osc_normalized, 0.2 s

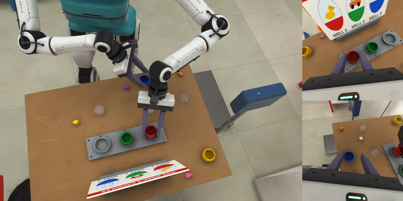R 332 232 64, 4 59 -81, 100 -7 0, 67. L 568 277 58, 55 -2 -83, -3 -100 0, 47. Base. Camera 835 212 925, -42 6 -91, -5 99 9

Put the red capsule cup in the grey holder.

[-0.071, 0.014, -0.022, 0.003, -0.004, 0.043, -0.05, -0.002, 0.003, -0.001, 0.004, 0.004, 0.000, 0.31, 0.000, 0.000, 0.000]
